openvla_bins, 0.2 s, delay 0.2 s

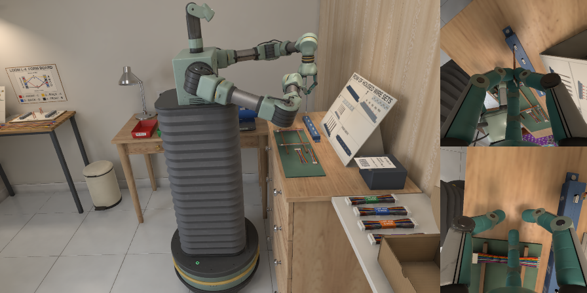R 348 -148 1543, 10 59 80, 92 25 -30, 29, tips 0 -22 147, 20 11 146, -20 12 147. L 442 -280 1534, 9 89 45, 99 -6 -9, 0, tips 0 9 146, 6 -3 146, -7 -4 146. Base. Camera 1588, -9 -89 -45

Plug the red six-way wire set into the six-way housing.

128 128 128 128 128 128 53 128 128 128 128 128 128 128 128 128 128 128 128 128 128 128 13 128 127 127 128 128 128 127 128 128 128 128 128
